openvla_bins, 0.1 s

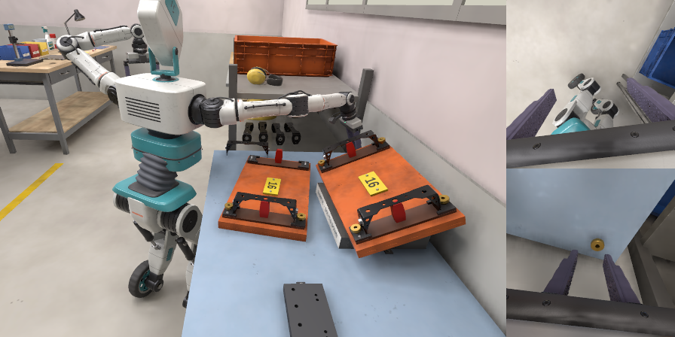R 494 -103 1460, 36 78 52, -22 -47 86, 46. L -548 -414 1543, -4 88 47, 85 -22 49, 128. Base. Camera 1497, 4 -88 -47

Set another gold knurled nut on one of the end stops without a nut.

127 129 131 128 128 128 92 128 128 128 128 128 128 255 128 128 128
